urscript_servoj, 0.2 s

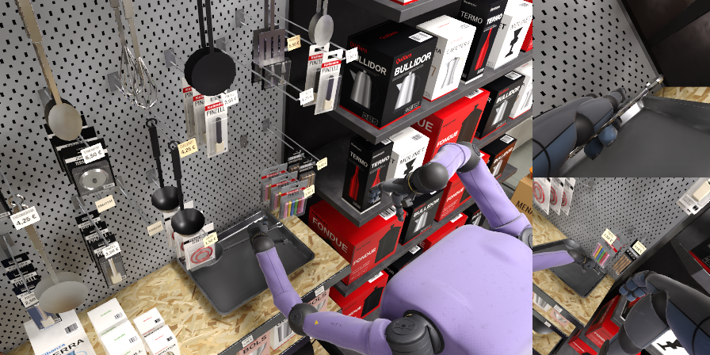R joints 132 0 -65 94 90 -115 93, 347 49 1309, 0 0 -100, 100 0 0, 83, tips 17 -11 104, 26 92 107, 7 92 107. L joints 66 22 -47 53 59 -36 2, 748 201 932, 30 -28 -91, -91 21 -36, 0, tips 58 -82 67, 26 -20 52, 7 -20 52. Torso joints 335. Camera -182 889 2250, 59 -46 -66, -61 -79 0
servoj([2.3034, 0.0062, -1.1273, 1.6355, 1.5766, -2.0150, 1.6256]) # right
rq_move(0) # right
set_thumb([0.017, -0.011, 0.104]) # right
set_index([0.026, 0.092, 0.107]) # right
set_middle([0.007, 0.092, 0.107]) # right
servoj([1.1462, 0.3916, -0.8149, 0.9277, 1.0251, -0.6203, 0.0382]) # left
rq_move(255) # left
set_thumb([0.058, -0.082, 0.067]) # left
set_index([0.026, -0.020, 0.052]) # left
set_middle([0.007, -0.020, 0.052]) # left
set_torso([0.335])

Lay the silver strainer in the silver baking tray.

servoj([1.1274, 0.3815, -0.8140, 0.9122, 1.0132, -0.5951, 0.0401]) # left
set_thumb([0.059, -0.081, 0.068]) # left
set_index([0.026, -0.024, 0.049]) # left
set_middle([0.007, -0.023, 0.045]) # left
